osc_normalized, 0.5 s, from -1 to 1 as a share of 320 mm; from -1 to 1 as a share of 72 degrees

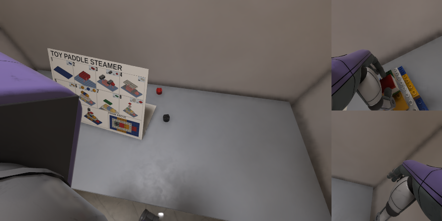R 494 -191 599, 0 0 -100, 100 0 0, 96, tips 15 -12 123, 21 106 124, 4 106 125, -13 107 122. L 89 817 76, 6 4 -100, 45 -89 -1, 17, tips 17 -25 107, 17 -67 108, 7 -45 63, -10 -43 56. Base. Head 30 55. Camera 127 36 614, 50 29 -82, 50 -87 0

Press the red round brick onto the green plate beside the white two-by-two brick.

[0.000, 0.000, 0.000, 0.000, 0.000, 0.000, -1.00, 0.000, 0.000, 0.000, 0.000, 0.000, 0.000, 0.000, 0.000, 0.000, 0.000, 0.000, 0.000, -0.001, 0.000, 0.049, 0.000, 0.000, 0.000, 0.40, -0.004, 0.025, 0.001, -0.003, -0.028, 0.001, 0.000, 0.006, 0.022, 0.000, 0.010, 0.024, 0.000, 0.000, 0.000, 0.000, 0.000]
